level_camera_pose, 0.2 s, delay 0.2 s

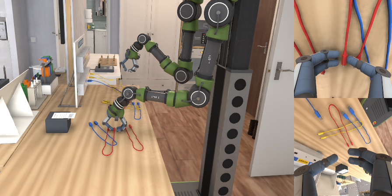R -110 396 1739, -18 94 -29, 84 0 -54, 21, tips 0 -20 130, 12 19 131, -12 19 131. L -145 628 1317, -4 99 10, -100 -3 -9, 16, tips 0 17 129, 12 -16 130, -12 -16 130. Base. Camera 1429, 1 31 95, 100 -5 0
R473599685482594471584500446021t500500500i500500500m500500500 L464657579496599510400497491016t500500500i500500500m500500500 B500500500

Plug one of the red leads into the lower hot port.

L465658579496599510400497491018t500501501i500499501
